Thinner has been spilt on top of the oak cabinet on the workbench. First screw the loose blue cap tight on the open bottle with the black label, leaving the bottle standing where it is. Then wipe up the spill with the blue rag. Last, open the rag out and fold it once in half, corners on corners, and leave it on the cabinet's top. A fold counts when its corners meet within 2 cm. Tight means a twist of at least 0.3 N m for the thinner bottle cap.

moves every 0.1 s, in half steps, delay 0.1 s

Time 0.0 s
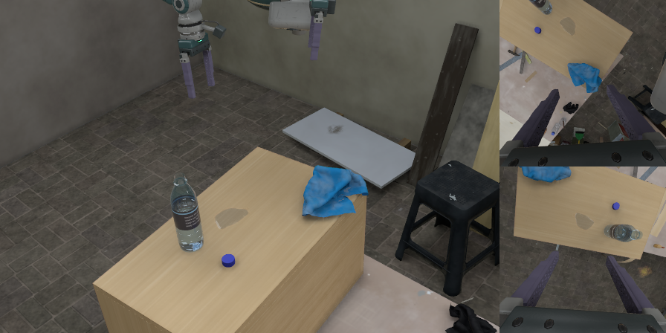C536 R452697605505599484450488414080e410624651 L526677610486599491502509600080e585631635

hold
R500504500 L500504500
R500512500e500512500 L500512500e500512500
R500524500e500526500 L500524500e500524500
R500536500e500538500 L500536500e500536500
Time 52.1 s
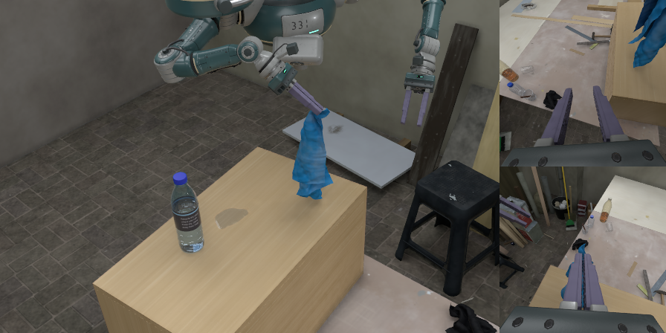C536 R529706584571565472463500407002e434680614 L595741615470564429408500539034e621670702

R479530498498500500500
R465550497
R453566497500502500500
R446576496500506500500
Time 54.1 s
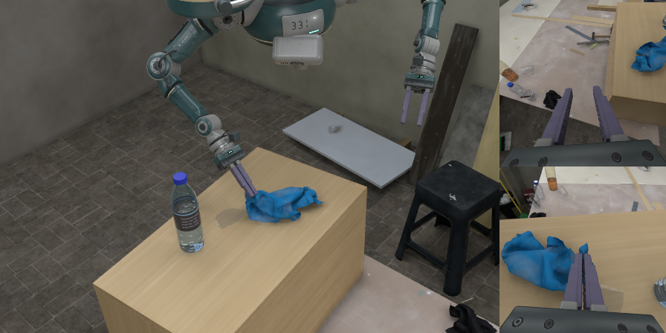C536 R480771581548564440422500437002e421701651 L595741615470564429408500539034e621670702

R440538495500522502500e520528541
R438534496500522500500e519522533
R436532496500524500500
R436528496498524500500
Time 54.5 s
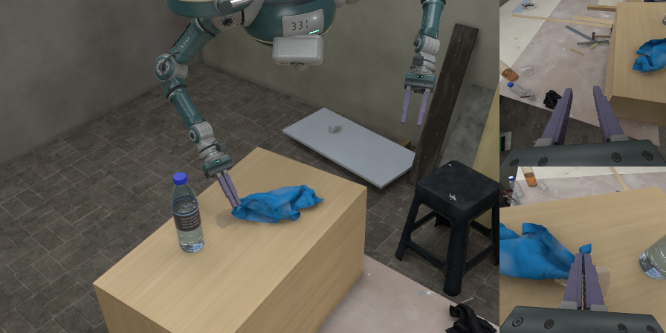C536 R467779581538564434413500450002e424706659 L595741615470564429408500539034e621670702

R434524496498522500500
R436516498500522500500
R436510498500522502500
R438508498500522502500
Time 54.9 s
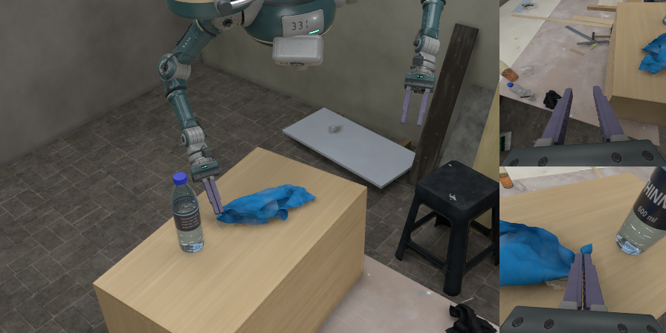C536 R454783580527564428407500465002e426708663 L595741615470564429408500539034e621670702

R438504498500522500500
R436502498500520500500
R443500499500518500500
R463500499500512500500
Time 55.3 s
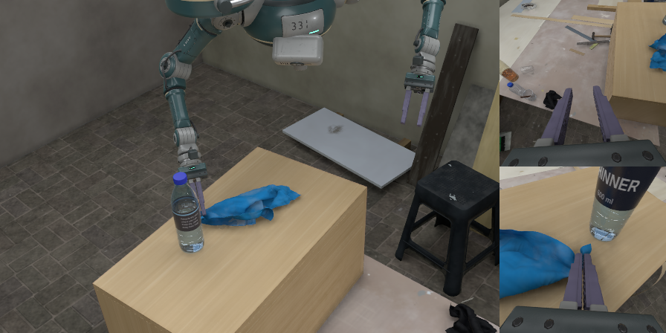C536 R441784580517564425402500478002e426708666 L595741615470564429408500539034e621670702

hold
hold
hold
hold
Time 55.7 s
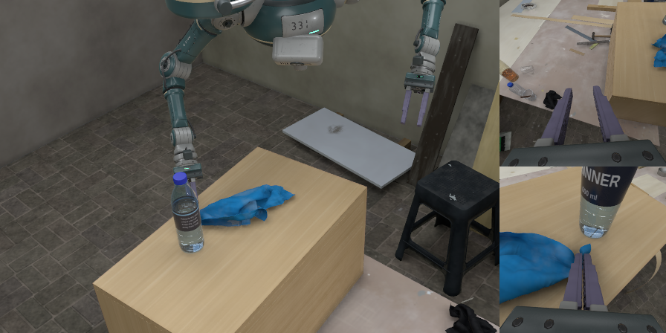C536 R438784580514564425402500482002e426708666 L595741615470564429408500539034e621670702

R475500499500508500500
R451500497500516500500
R437500500500518500500
R439500499500518500500
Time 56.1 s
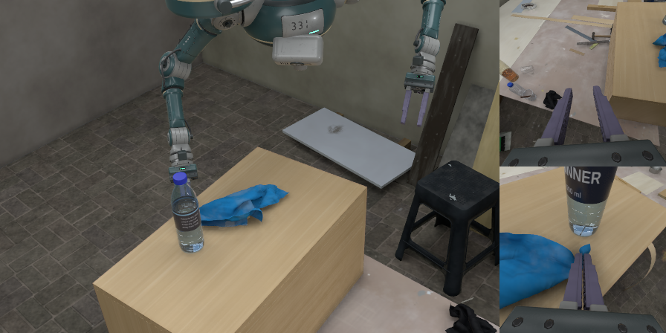C536 R432784579509564424401500489002e426708666 L595741615470564429408500539034e621670702

R437498500500518502500
R437496500500518502500
R437496500500518502500
R439494499500516500500
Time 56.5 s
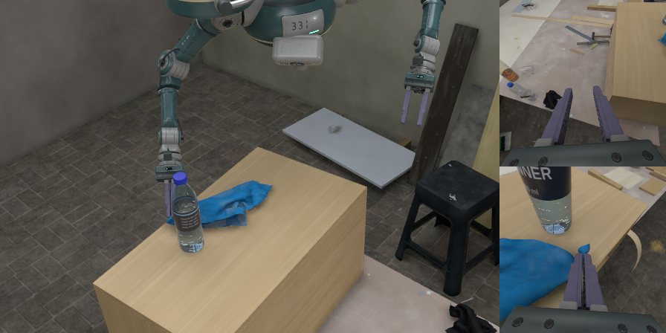C536 R419784579499564423400500501002e425707666 L595741615470564429408500539034e621670702

R439492499500516500500
R437492502500514500500
R437494502500510500500
R439492501500508500500
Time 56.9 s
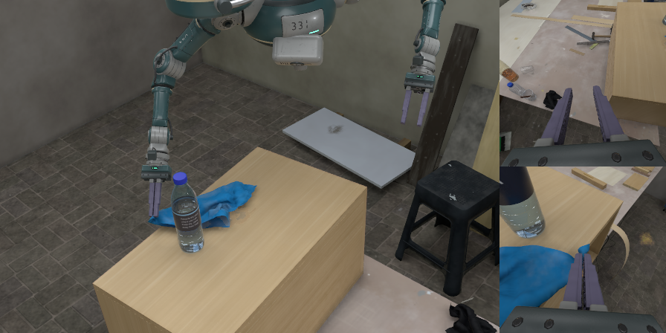C536 R406782580491564424401500511002e423705664 L595741615470564429408500539034e621670702

R443484501
R448474504
R465448509
R486424511
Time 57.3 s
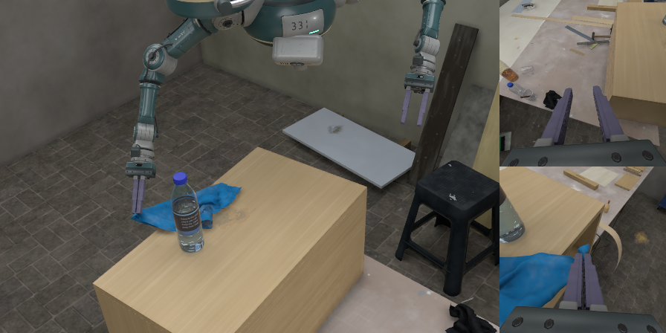C536 R395778580489564424401500514002e418698658 L595741615470564429408500539034e621670702

R502406510
R508400511498498500500 L500500500
R514394511e490454563
R520396510498496500500e502468565
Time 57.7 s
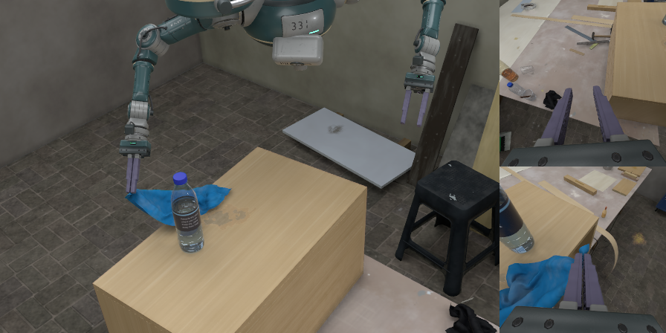C536 R396759583490564424401500513002e412688670 L595741615470564430408500539034e621670702

R527398511500494502500e516494564
R536398509500492500500e521506559
R545400510498488500500e521508547
R551406509498484500500e519510533
